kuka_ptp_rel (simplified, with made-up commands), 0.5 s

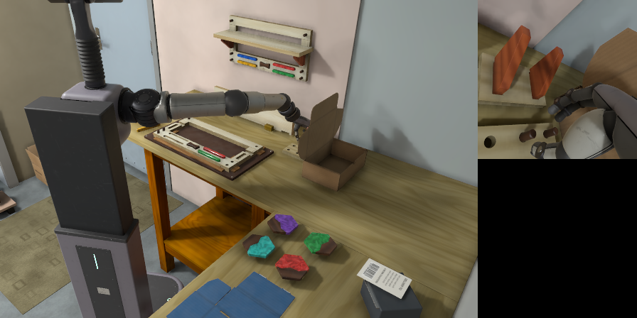R joints 117 80 38 60 -113 -50 71, 423 -677 951, 2 -6 -100, 26 -96 6, 37, tips 12 15 105, 20 64 105, 6 64 105, -8 33 55. Torso joints 826. Base. Camera -1026 -652 1728, 84 14 -53, 17 -98 1

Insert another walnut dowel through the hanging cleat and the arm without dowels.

PTP_REL {A1 -2.88, A2 -1.19, A3 -0.94, A4 -0.99, A5 1.31, A6 2.64, A7 1.71}
GRIP(21.6)
SET_thumb({thumb_x 0.0, thumb_y 8.7, thumb_z 0.0})
SET_index({index_x 0.0, index_y -9.7, index_z 0.1})
SET_middle({middle_x 0.0, middle_y -8.5, middle_z 0.1})
